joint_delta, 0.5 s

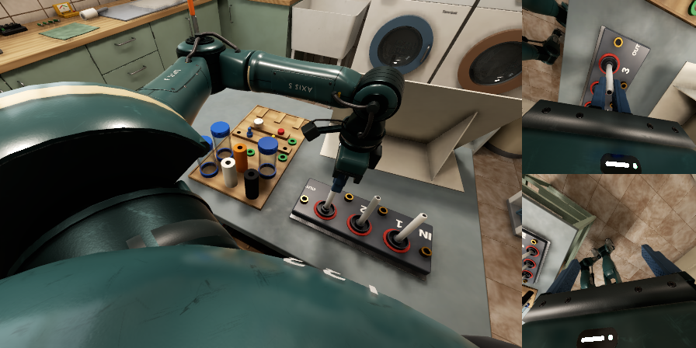R joints 0 122 12 124 -58 81 -123, 327 -336 294, 1 -1 -100, -38 -92 1, 110. L joints 82 48 -83 117 -95 93 7, 399 176 144, 0 1 -100, 88 48 0, 12. Torso joints 434. Base. Head 50 49. Camera 80 59 518, 42 50 -76, 76 -65 0

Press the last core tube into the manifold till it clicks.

R499500499501499499500500 L499499483497491484500488 E499500
